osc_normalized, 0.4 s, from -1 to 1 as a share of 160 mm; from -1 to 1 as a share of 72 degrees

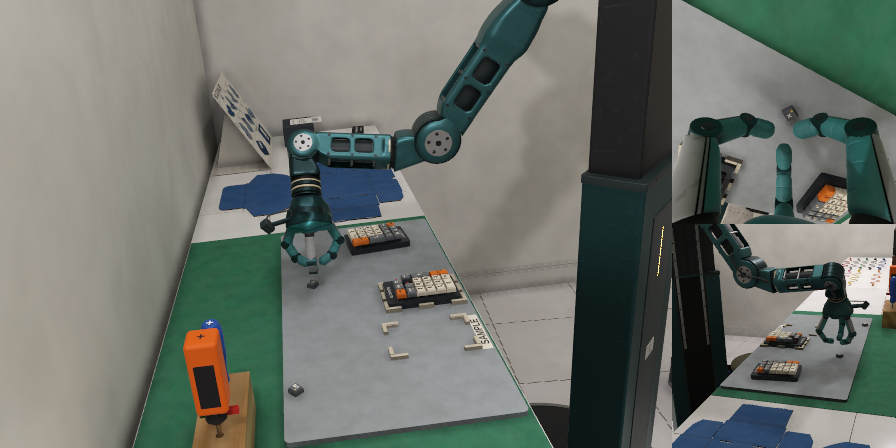R 381 347 55, 0 1 -100, 66 -75 0, 24, tips 0 -21 137, 18 10 136, -17 10 136. Base. Camera -482 1188 663, 63 -67 -39, -75 -65 -9

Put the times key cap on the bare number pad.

[0.042, 0.006, -0.031, -0.006, 0.001, 0.000, 0.67, 0.000, 0.000, 0.000, 0.000, 0.000, 0.000, -0.007, 0.002, -0.001, 0.000, 0.000, 0.000]
